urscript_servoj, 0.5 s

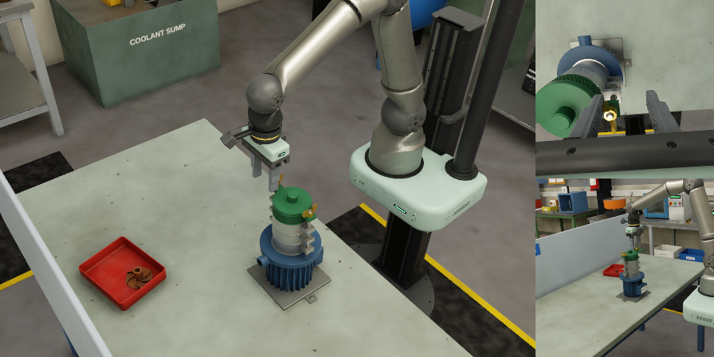R joints 15 14 15 101 -4 66 5, 508 -13 277, 0 0 -100, -6 -100 0, 50. Torso joints 461. Base. Camera 1121 710 1117, -49 -57 -66, -76 65 1
servoj([0.2546, 0.2392, 0.2682, 1.7606, -0.0689, 1.1525, 0.0933])
rq_move(138)
set_torso([0.461])
set_base([0.000, 0.000, 0.0000])

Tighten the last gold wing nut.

servoj([0.2293, 0.1987, 0.2815, 1.8153, -0.0608, 1.1351, 0.1330])
rq_move(139)
set_base([0.000, 0.000, -0.0004])
